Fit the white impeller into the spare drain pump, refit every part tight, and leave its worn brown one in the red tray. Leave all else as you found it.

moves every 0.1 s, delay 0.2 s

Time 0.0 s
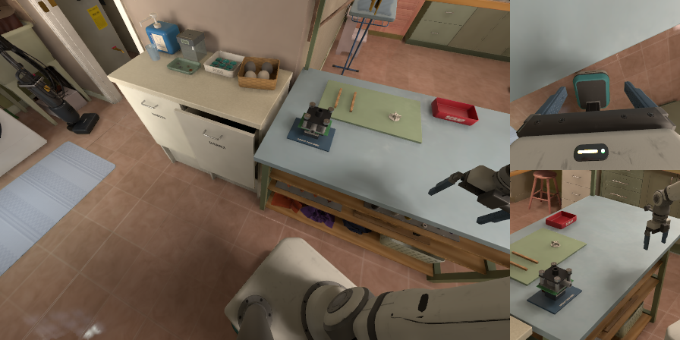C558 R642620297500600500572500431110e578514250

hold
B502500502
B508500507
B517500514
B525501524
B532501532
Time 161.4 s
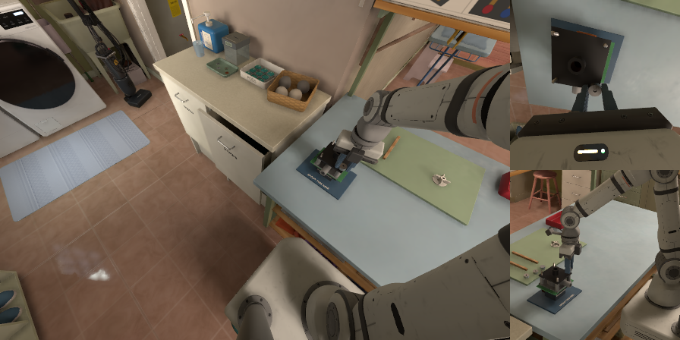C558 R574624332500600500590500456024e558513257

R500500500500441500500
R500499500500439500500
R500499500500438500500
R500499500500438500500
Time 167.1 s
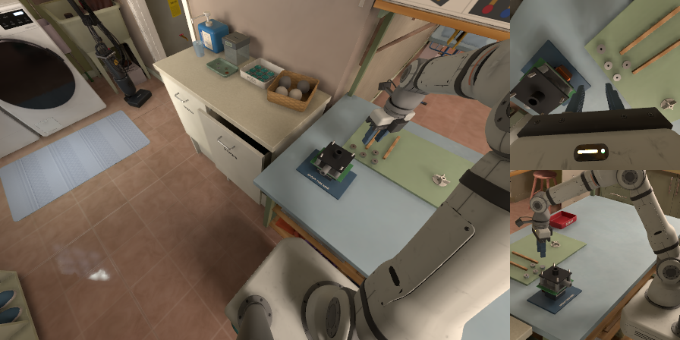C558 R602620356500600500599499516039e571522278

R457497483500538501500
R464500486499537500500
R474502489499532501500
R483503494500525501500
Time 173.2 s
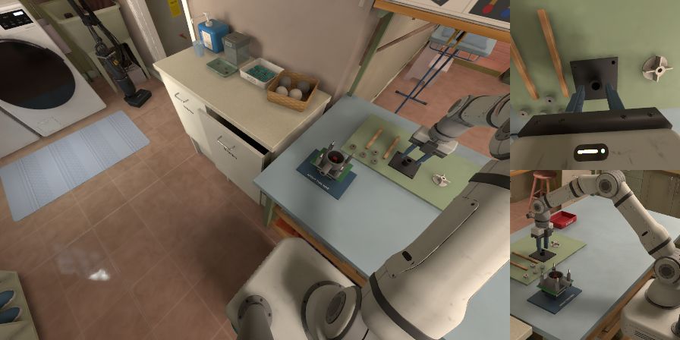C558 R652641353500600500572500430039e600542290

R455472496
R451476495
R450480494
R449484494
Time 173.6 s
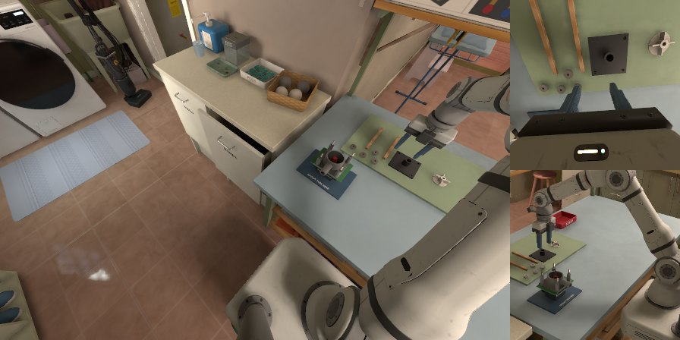C558 R636628352500600500572500430059e590531284

R449486495
R448487495
R448489495
R447490494
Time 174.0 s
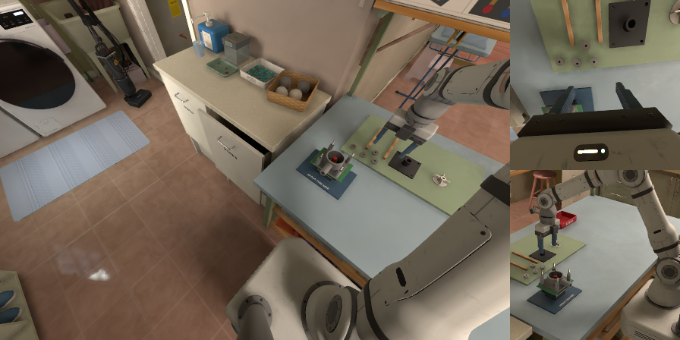C558 R617622350500600500572500430078e577523276

R447493495
R447495495
R451497495
R458500495
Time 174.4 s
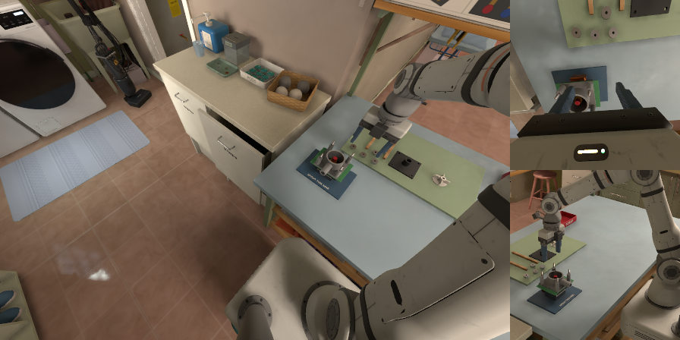C558 R592618347500600500572500430078e567518270

R468503497500499500500
R479505498
R488504499
R496502499500500501500
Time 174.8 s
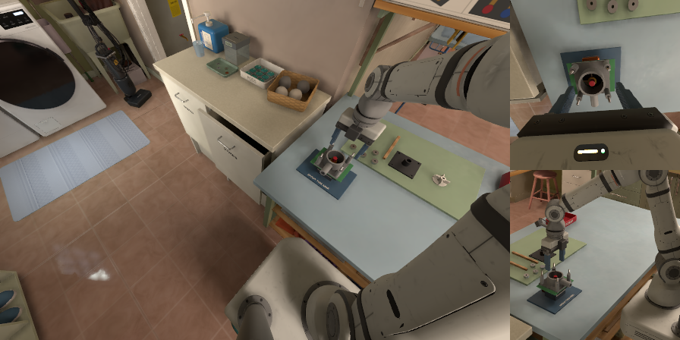C558 R576618346501600500572500431078e560516266

hold
R500500500
hold
hold
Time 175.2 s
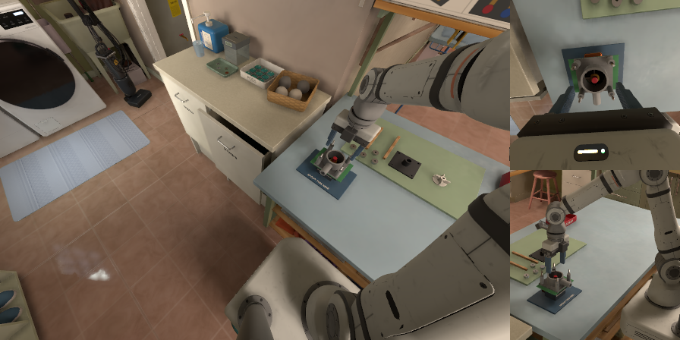C558 R574619345500600500572500431078e559515266

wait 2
R500510500
R500520500
R500527500
R500527500
R500523500
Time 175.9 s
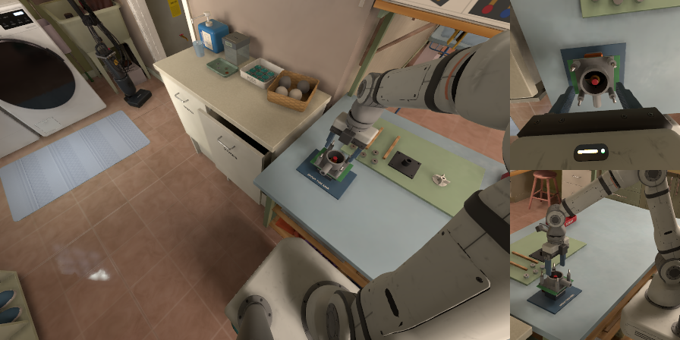C558 R574623346500600500572500431078e560516268

R500518500500500500482
R500510500
hold
hold
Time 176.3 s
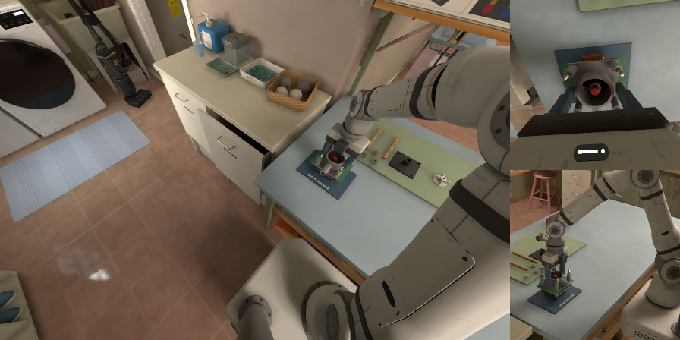C558 R574633346500600500572500431078e561518273

R500500499
hold
R500500500500500500495
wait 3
R500491500
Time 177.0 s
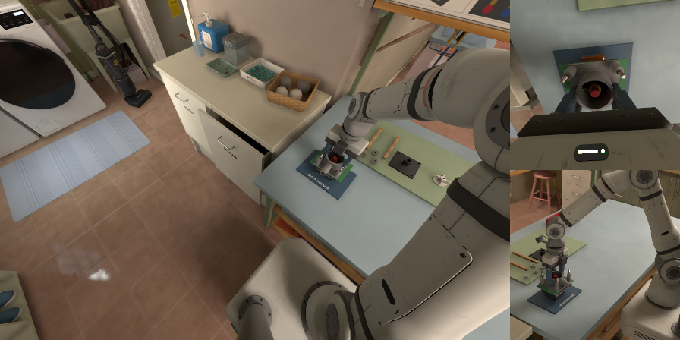C558 R574634346500600500572500431064e561519274

R500481500
R500475500
R500474500
R500475500
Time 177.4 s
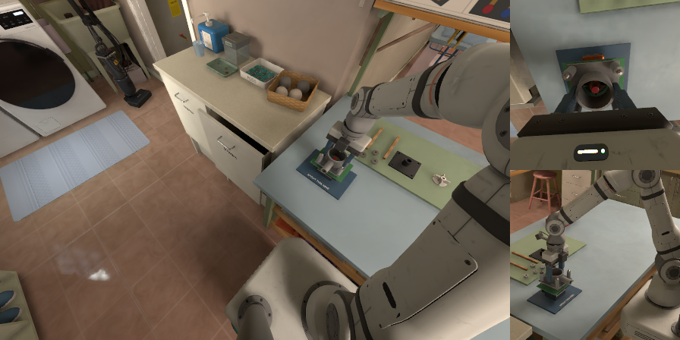C558 R574629346500600500572500431064e560518272

R500475500
R502475498
R506475496
R518477487
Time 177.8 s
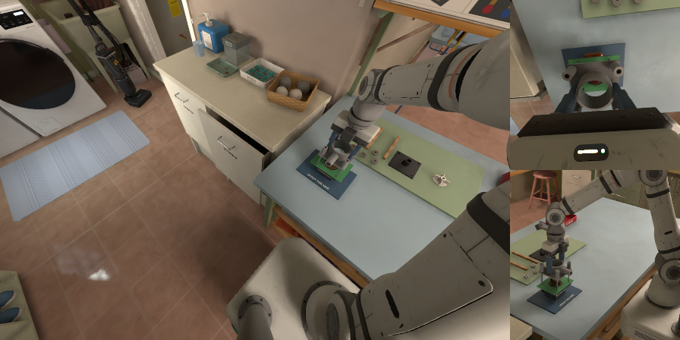C558 R574619345500600500572500431064e559516266

R531481477
R540488470
R544495468
R544505469
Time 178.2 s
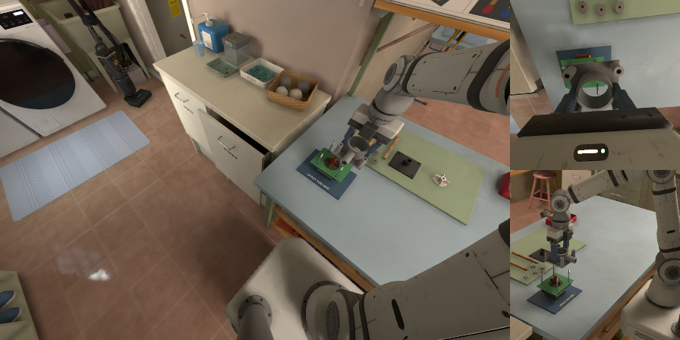C558 R583610339500600500572501431064e560513259

R543514469
R539525471
R534534475
R527543481
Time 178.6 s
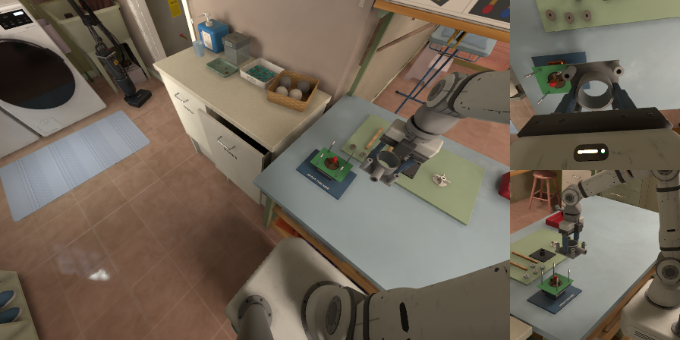C558 R601613326499600500572501431064e563512252

R521548485
R514551489
R509550493
R504543497
